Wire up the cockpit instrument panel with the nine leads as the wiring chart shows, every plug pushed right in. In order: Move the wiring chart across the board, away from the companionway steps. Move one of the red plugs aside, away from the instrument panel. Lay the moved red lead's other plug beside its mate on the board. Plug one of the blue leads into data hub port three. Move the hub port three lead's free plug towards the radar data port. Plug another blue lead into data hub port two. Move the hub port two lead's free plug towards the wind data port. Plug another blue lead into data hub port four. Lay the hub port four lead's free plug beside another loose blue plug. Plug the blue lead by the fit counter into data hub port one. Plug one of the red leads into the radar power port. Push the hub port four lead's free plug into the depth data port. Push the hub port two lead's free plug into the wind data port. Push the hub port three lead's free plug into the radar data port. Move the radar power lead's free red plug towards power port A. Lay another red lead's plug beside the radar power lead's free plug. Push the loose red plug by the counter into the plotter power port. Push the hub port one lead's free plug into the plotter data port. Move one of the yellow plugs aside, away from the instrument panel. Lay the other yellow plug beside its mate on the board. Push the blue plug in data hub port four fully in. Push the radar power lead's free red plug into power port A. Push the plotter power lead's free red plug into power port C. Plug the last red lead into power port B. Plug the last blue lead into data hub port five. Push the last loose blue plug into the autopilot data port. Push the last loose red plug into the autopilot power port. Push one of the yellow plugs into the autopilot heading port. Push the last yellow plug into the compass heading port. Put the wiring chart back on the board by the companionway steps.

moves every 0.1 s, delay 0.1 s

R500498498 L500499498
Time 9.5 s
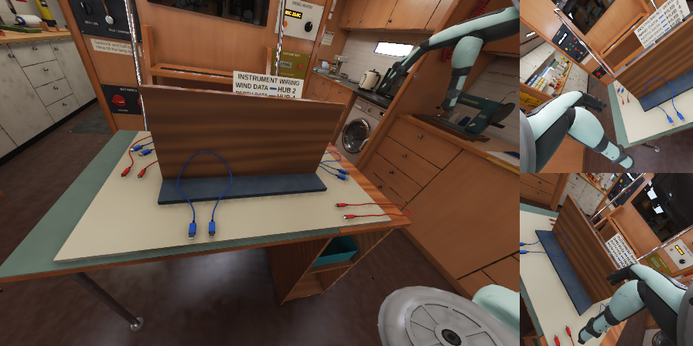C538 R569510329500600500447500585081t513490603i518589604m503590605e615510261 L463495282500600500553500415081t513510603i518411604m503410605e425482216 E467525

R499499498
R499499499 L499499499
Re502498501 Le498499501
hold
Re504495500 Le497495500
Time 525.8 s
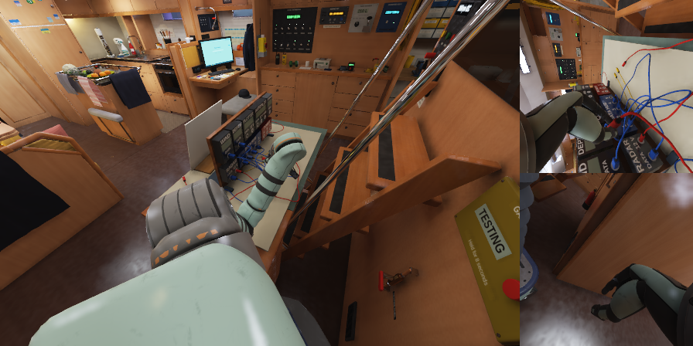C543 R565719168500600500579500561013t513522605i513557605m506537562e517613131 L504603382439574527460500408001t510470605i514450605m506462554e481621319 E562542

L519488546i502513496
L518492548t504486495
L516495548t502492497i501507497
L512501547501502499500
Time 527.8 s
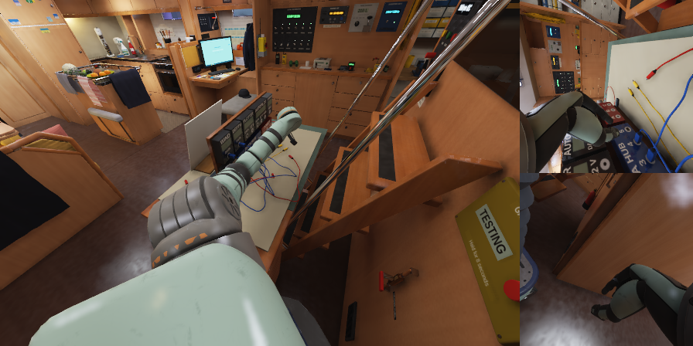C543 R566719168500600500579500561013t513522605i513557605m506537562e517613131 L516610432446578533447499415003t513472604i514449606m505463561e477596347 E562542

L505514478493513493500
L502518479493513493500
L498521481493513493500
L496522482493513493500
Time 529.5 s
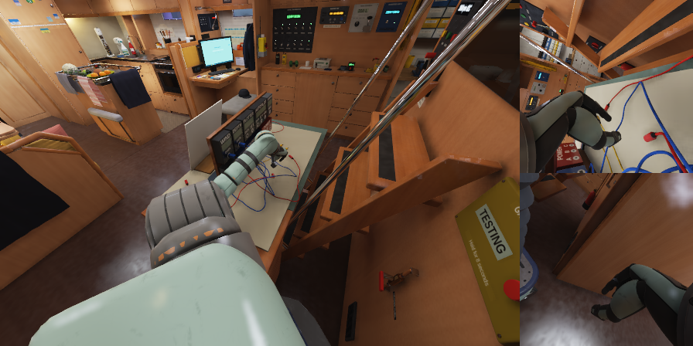C543 R566719168500600500579500561013t513522605i513557605m506537562e518613131 L517634411482594530415500447012t513478604i513443606m505463562e458607335 E562542

L496526496502498501500
L496524497
L495522498
L494519500
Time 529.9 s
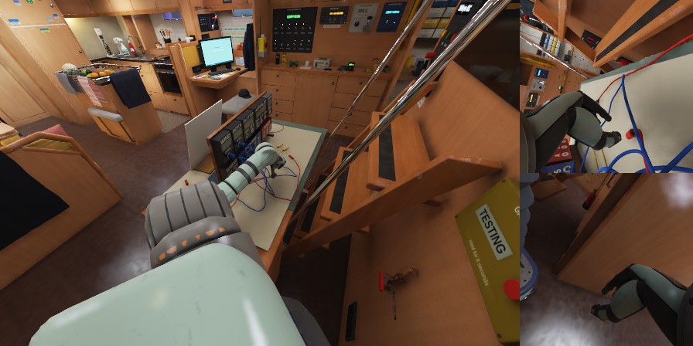C543 R566719168500600500579500561013t513522605i513557605m506537562e518613131 L515645410480593531417500445013t513478604i513443606m505463562e457611330 E562542

L494515502
L496512502
L498509502
L499505502
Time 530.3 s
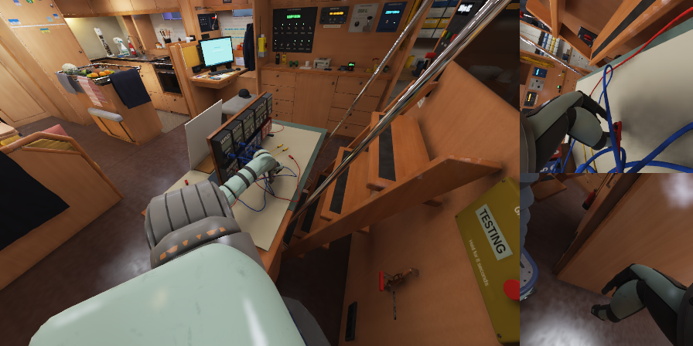C543 R566719168500600500579500561013t513522605i513557605m506537562e518613131 L513653411480593531417500445013t513478604i513443606m505463562e457612329 E562542

L499502501
hold
hold
L501498499t500497500i500504499
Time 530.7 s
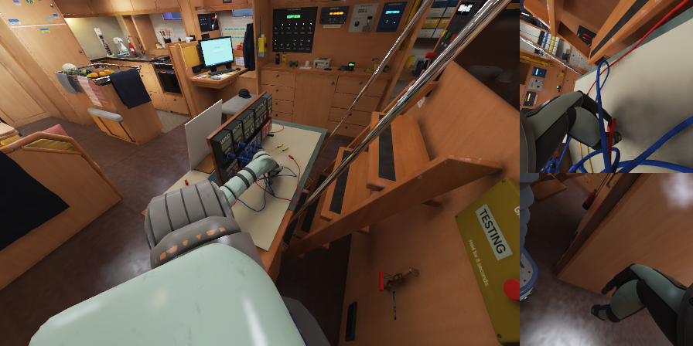C543 R566719168500600500579500561013t513522605i513557605m506537562e518613131 L512655411480593531417500445013t513478604i513443606m505463562e457612329 E562542

Lt500495500i500507499
Li500506500
Lt500496500i500504500
Lt500496500i500504500
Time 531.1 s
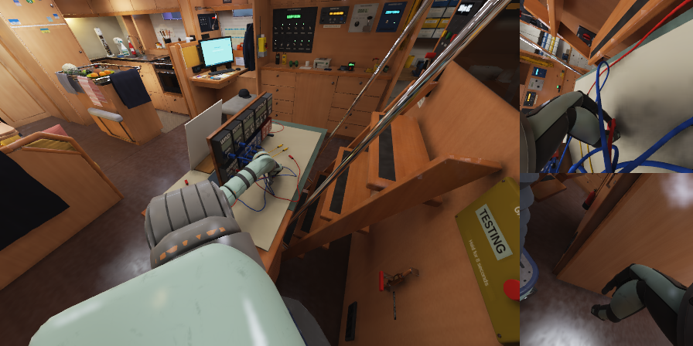C543 R566719168500600500579500561013t513522605i513557605m506537562e518613131 L512655411480593531417500445006t513474604i513449605m505463562e457612329 E562542

Lt500499500i500502500
Lt500494498i501507498m500500499
Lt501491498i502510497m500500497
hold
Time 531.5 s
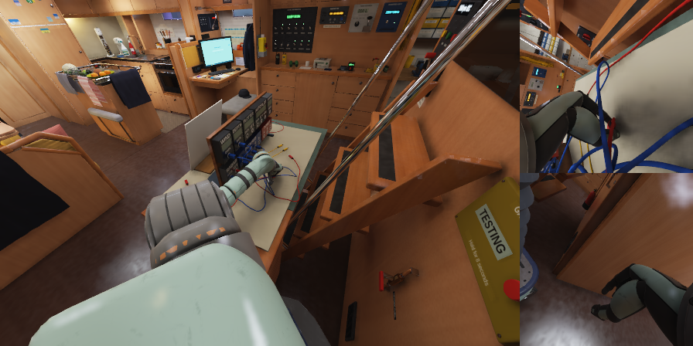C543 R566719168500600500579500561013t513522605i513557605m506537562e518613131 L513655411480593531417500445004t513473604i513450606m505463562e457612329 E562542

Lt501492498m500500497
Lt501491497i501509497m500500497
Li501510497
Lm500500497
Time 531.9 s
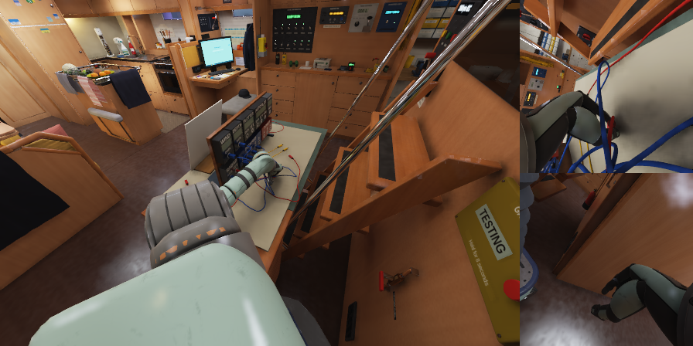C543 R566719168500600500579500561013t513522605i513557605m506537562e518613131 L513655411480593531417500445003t513472604i514451605m505463558e457612329 E562542

L500498500t501489497i502512496
L501497501t501487496i502513495m500500498
L502496503i502514495m500500498
L504493506t501486496m500500498
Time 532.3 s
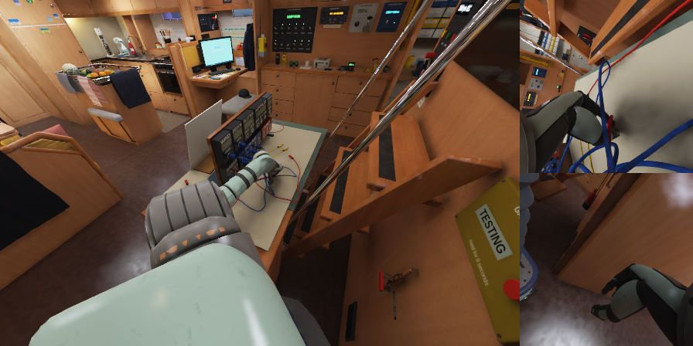C543 R566719168500600500579500561013t513522605i513557605m506537562e518613131 L513655412480593531417500445002t513472604i513452606m506463555e457612329 E562542

L506490509i503514494m500500498
L508488512t501485495i503515494m500499498
L511487513501499501500
L512484512502498502500
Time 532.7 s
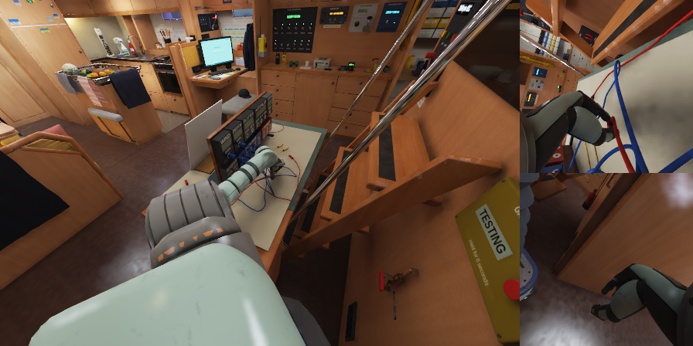C543 R566719168500600500579500561013t513522605i513557605m506537562e518613131 L516651416479593531417500445002t513472604i515452605m506462553e460610333 E562542

L512481511504497503500i501515494
L511479509507495505500t501490497i500511496
L511478508509493507500t502493498i500507497
L510477507510492508500m500500501
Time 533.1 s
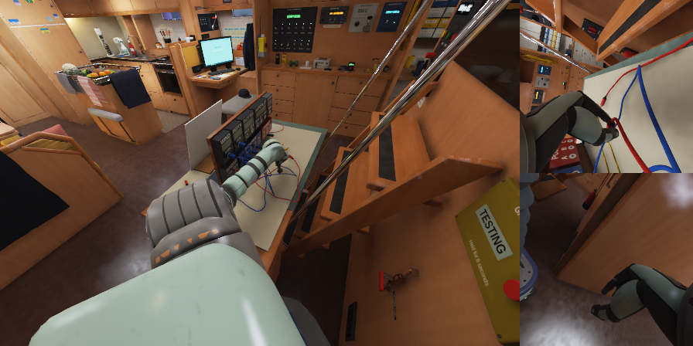C543 R566719168500600500579500561013t513522605i513557605m506537562e518613131 L520643421472589537420499440002t512472604i513452606m506462552e466608336 E562542

L509478506510492508500t502491498i502509497
L507483504508494507500t501489497i502511497
L505489502505496504500t501488496i502512496
L502494501503498502500t500493498i501508498
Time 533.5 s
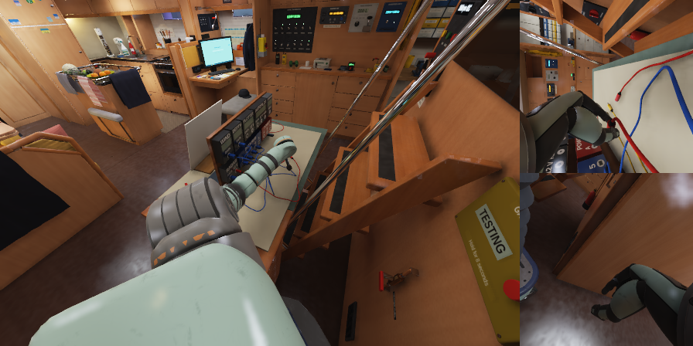C543 R565719168500600500579500561013t513522605i513557605m506537562e517613131 L523635424459580544427500432003t513472605i514452606m506462553e473607337 E562542

L500497500i501508497
hold
hold
hold
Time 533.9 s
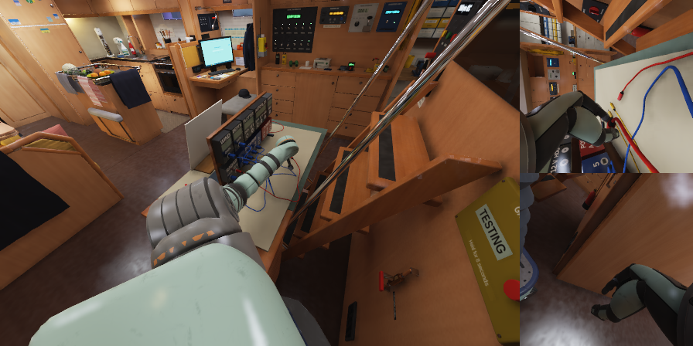C543 R566719168500600500579500561013t513522605i513557605m506537562e518613131 L524634424457579545428500431003t512472605i514452606m506462553e475607337 E562542

hold
L499499499
hold
L500499499
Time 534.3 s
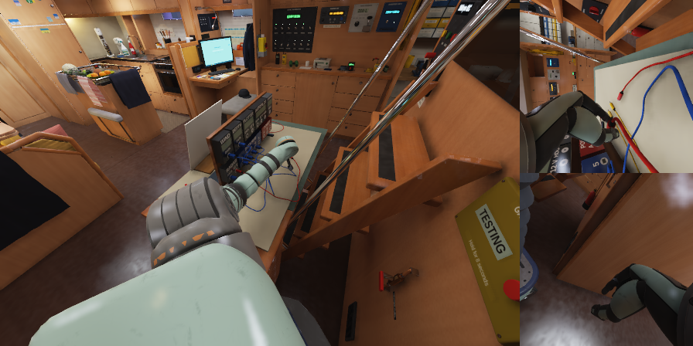C543 R566719168500600500579500561013t513522605i513557605m506537562e517613131 L523634424457579545428500431003t512472605i514452606m506462553e475607337 E562542

hold
hold
hold
hold
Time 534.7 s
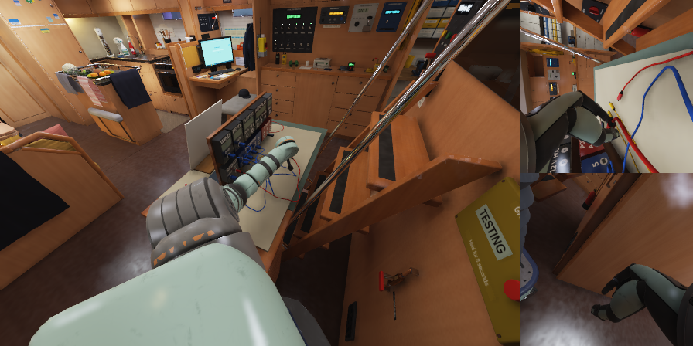C543 R566719168500600500579500561013t513522605i513557605m506537562e517613131 L523635424457579545428500431003t512473605i514452606m506462553e475608337 E562542

hold
hold
hold
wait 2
L498498500 B500500499
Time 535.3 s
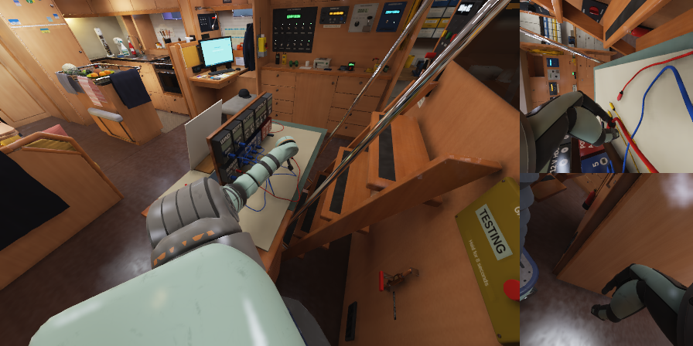C543 R566719168500600500579500561013t513522605i513557605m506537562e517613131 L523635424457579545428500431003t512473605i514452605m506462553e475608337 E562542

L494498500500499500500 B500500497
L490498499500498500500 B501501493
L486498499500498500500 B501501490
L482499501500498500500 B501501488
